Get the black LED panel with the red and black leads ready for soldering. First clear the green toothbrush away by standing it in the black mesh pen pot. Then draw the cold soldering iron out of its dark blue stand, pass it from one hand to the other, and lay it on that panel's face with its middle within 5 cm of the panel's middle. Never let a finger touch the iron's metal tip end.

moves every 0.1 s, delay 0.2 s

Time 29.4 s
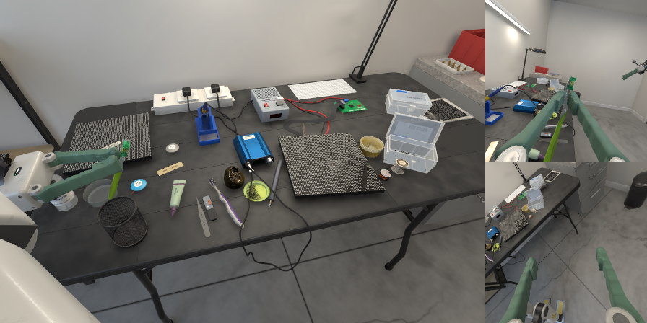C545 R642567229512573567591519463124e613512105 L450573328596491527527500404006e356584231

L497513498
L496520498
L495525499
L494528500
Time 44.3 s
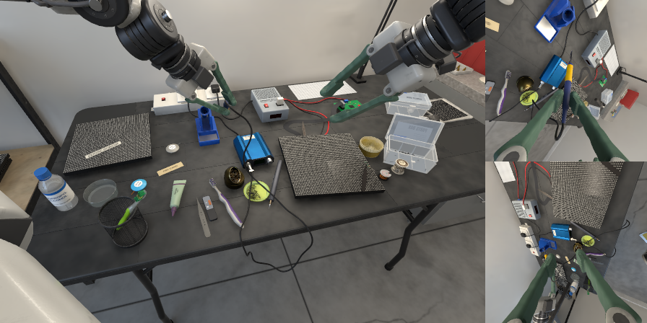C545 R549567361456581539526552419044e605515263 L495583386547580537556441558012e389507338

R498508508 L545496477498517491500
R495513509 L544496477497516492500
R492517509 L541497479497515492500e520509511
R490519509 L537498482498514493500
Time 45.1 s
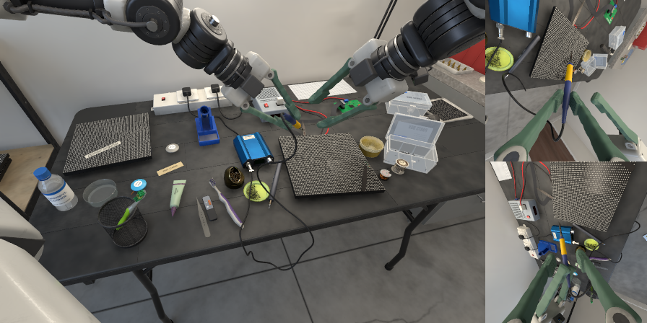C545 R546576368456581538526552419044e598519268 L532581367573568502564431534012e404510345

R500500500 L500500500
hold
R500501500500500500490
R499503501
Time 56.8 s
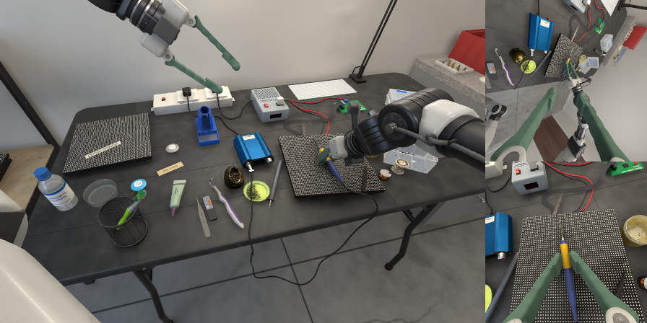C545 R566627385490582557598500518015e593542271 L496559375575566499563429532043e376512330

hold
hold
hold
hold
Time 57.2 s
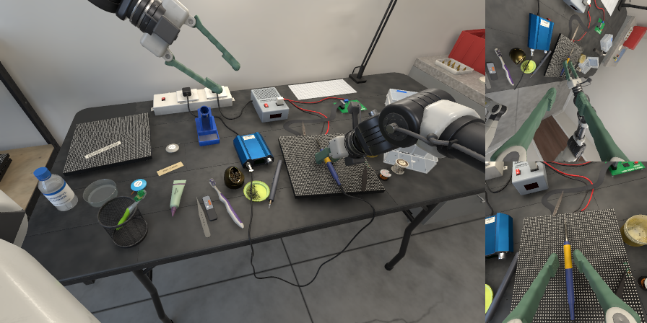C545 R566627385489582557598501518039e593543271 L496559375575566499563429532043e376512330

R500496500
R500490499
R501481498
R501471496500500500520
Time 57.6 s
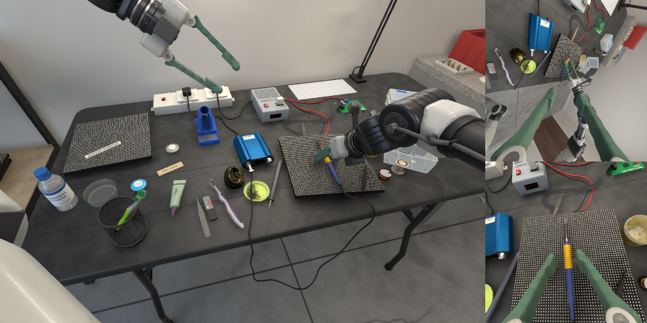C545 R566626385489582557598501518041e593542271 L496559375575566499563429532043e376512330

R502463489
R505459481
R507460476500499500500
R507463474
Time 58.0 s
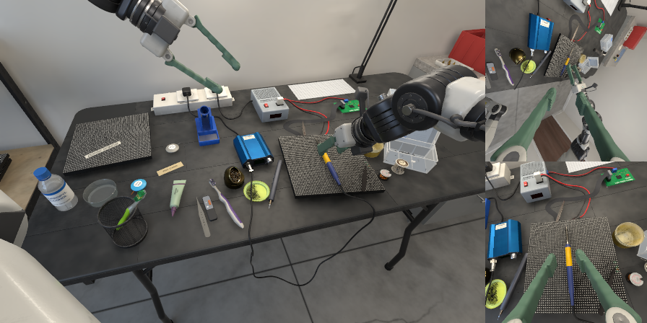C545 R567614382489581557598500518046e599534269 L496559375575566499563429532043e376512330

R505471477
R504481484
R502490491
hold
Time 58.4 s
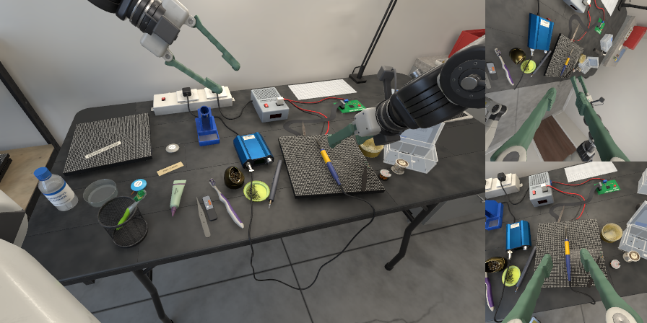C545 R570598372489581558598500518061e611524262 L496559375575566499563429532043e376512330

hold
hold
hold
hold
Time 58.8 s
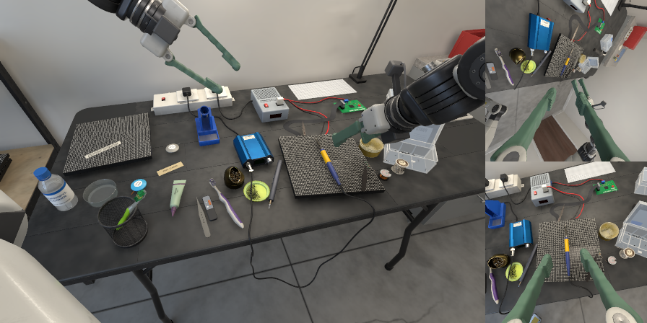C545 R570595369489581557598500519061e613523260 L496559375575566499563429532043e376512330

hold
hold
hold
hold
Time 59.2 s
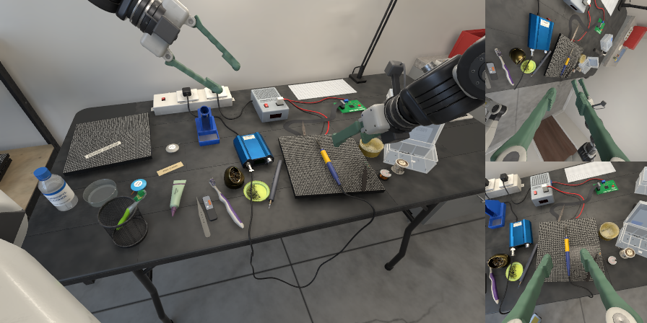C545 R570595369489581557598500519061e613523260 L496559375575566499563429532043e376512330

hold
hold
hold
hold
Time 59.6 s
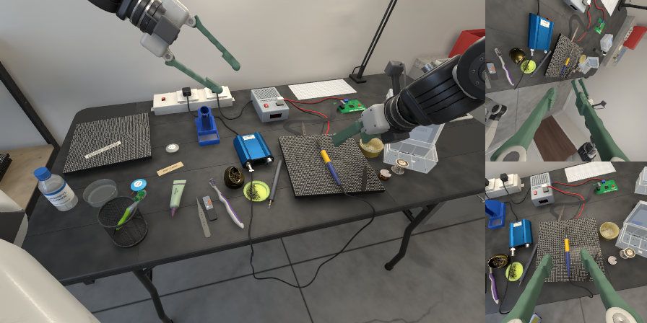C545 R570595369489581557598500519061e613523260 L496559375575566499563429532043e376512330

done
